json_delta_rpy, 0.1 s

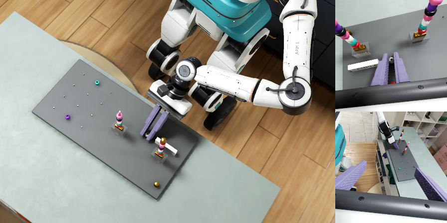R 365 -299 387, 21 80 -57, 98 -18 10, 128. L 553 178 33, 63 5 -78, 9 -100 0, 14. Camera 961 460 1344, -35 -20 -91, -69 72 11

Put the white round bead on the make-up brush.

{"left": {"position": {"x": 0.0, "y": 0.0, "z": 3.5}, "grip": 0.00}}
